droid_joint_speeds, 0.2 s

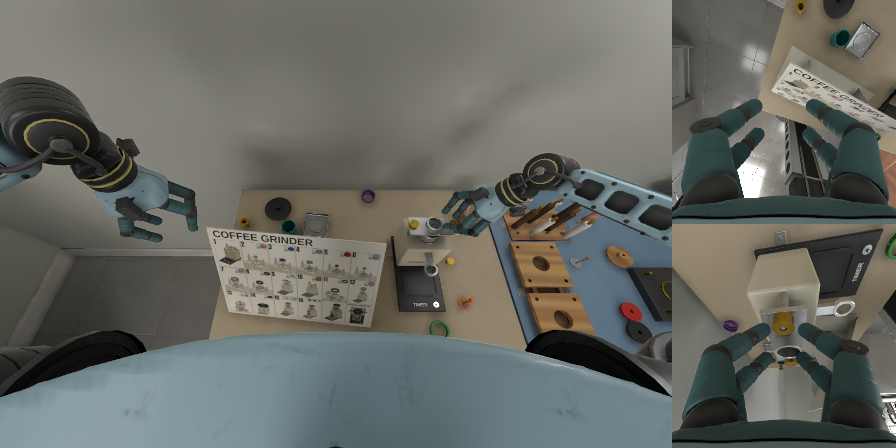R joints 57 76 -82 101 -76 56 22, 425 -301 967, 5 43 -90, -99 13 1, 28, tips 19 -21 131, 19 23 131, -19 22 131, -19 -22 131. L joints 98 88 -95 137 -87 92 -21, 332 297 1125, 0 0 -100, 35 -94 0, 44, tips 19 30 131, 19 -30 131, -19 -31 131, -19 30 131. Torso joints 843. Base. Head 0 62. Camera 116 -1 1524, 47 0 -88, 0 -100 0

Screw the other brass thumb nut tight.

[0.21, -0.49, -0.01, -0.39, -0.31, 0.98, -1.60, 0.75, 0.000, 0.000, 0.000, 0.000, 0.000, 0.000, 0.000, 0.000, 0.000, 0.000, 0.000, 0.000, 0.00, 0.01, 0.00, 0.02, 0.00, 0.00, 0.00, 0.60, 0.000, 0.000, 0.000, 0.000, 0.000, 0.000, 0.000, 0.000, 0.000, 0.000, 0.000, 0.000, 0.000, 0.000, 0.000, 0.00, 0.00, 0.00]
